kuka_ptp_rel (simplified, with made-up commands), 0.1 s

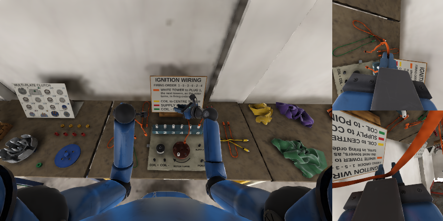R joints 0 9 107 43 -71 135, 606 -72 296, 59 64 -49, -74 68 0, 23. L joints -12 9 135 -29 -111 78, 503 229 369, 54 35 -77, 84 -20 50, 5. Torso joints 819. Base. Head 0 52. Camera 106 0 912, 61 0 -79, 0 -100 0

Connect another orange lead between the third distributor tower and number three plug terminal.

R: PTP_REL {A1 -0.09, A2 0.03, A3 -0.03, A4 -0.08, A5 0.04, A6 0.05}
L: PTP_REL {A1 0.11, A2 -1.02, A3 -1.15, A4 3.38, A5 0.01, A6 7.75}
L: GRIP(0.0)
